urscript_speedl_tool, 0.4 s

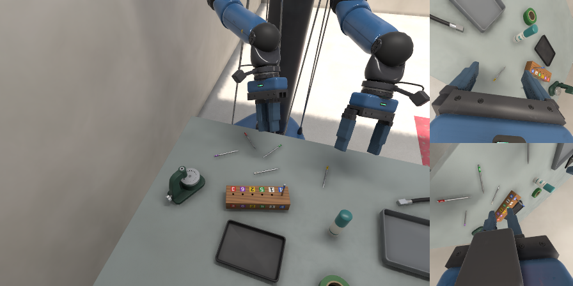R 113 500 470, 3 75 -66, 69 -50 -53, 26. L 314 495 387, -23 79 -57, -92 -37 -14, 94. Camera 610, -4 76 64, 100 6 0

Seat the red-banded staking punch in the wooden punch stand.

speedl(in_tool([0.010, -0.085, -0.021, 0.06, 0.17, 1.65]), a=5) # right
rq_move(184) # right
speedl(in_tool([0.000, 0.000, 0.000, 0.00, 0.00, 0.00]), a=5) # left
rq_move(0) # left
